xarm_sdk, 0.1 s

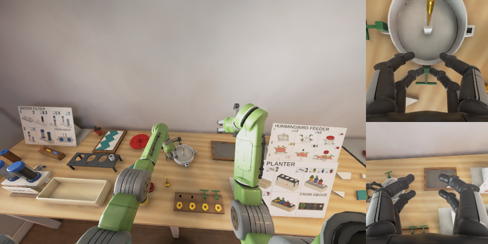R 570 -258 333, 64 -9 -77, -14 -99 1, 46, tips 18 -31 147, 18 30 147, -18 32 146, -18 -33 146. L 624 36 48, 5 -25 -97, -97 -23 1, 46, tips 18 31 147, 18 -31 147, -18 -13 147, -18 12 147. Base. Camera 119 -5 766, 76 -4 -65, -5 -100 0
right.set_servo_cartesian([570.1, -257.6, 333.0, 179.6, -40.0, -7.8])
right.set_gripper_position(307)
right.move_thumb(18.4, -31.1, 146.8)
right.move_index(18.4, 30.5, 146.7)
right.move_middle(-18.4, 32.4, 146.4)
right.move_ring(-18.4, -32.6, 146.3)
left.set_servo_cartesian([623.7, 36.3, 47.9, 179.5, -14.7, -76.6])
left.set_gripper_position(311)
left.move_thumb(18.4, 30.9, 146.7)
left.move_index(18.4, -31.2, 146.7)
left.move_middle(-18.4, -12.9, 147.0)
left.move_ring(-18.4, 12.4, 146.9)
base.move(0.0, 0.0, 0.0)

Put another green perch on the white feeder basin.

right.set_servo_cartesian([570.2, -257.8, 332.9, 179.6, -40.0, -7.8])
right.set_gripper_position(309)
right.move_thumb(18.4, -31.2, 146.8)
right.move_index(18.4, 30.2, 146.7)
right.move_middle(-18.4, 32.2, 146.3)
right.move_ring(-18.4, -32.5, 146.2)
left.set_servo_cartesian([623.9, 36.0, 46.1, 179.5, -14.7, -76.6])
left.set_gripper_position(309)
left.move_thumb(18.4, 30.8, 146.7)
left.move_index(18.4, -31.1, 146.7)
left.move_middle(-18.4, -10.8, 146.0)
left.move_ring(-18.4, 9.4, 145.9)
base.move(0.1, 0.1, 0.0)
